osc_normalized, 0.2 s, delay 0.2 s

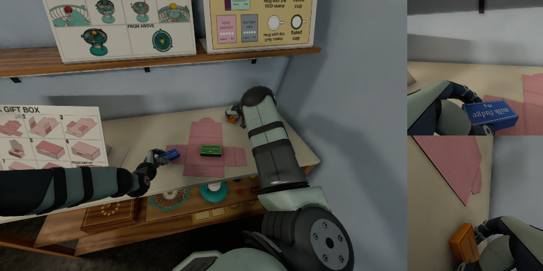R 586 -562 795, 20 -44 -88, 92 40 1, 42, tips 13 13 105, 19 68 105, 5 66 106, -9 33 56. L 516 -122 834, 15 -73 -67, -99 -16 -5, 35, tips 12 -15 104, 19 -63 105, 6 -63 105, -9 -36 47. Base. Head -34 46. Camera 121 -47 1345, 58 -39 -72, -56 -83 0

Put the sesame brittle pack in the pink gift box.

[0.000, 0.000, 0.000, 0.000, 0.000, 0.000, 0.36, 0.003, 0.074, -0.011, -0.003, 0.016, -0.004, 0.000, -0.037, -0.007, 0.000, 0.000, -0.013, -0.056, -0.113, -0.001, 0.000, 0.005, -0.228, 0.50, 0.000, 0.000, 0.000, 0.000, 0.000, 0.000, 0.000, 0.000, 0.000, 0.000, 0.000, 0.000, 0.000, 0.000, 0.000, 0.000, 0.000]
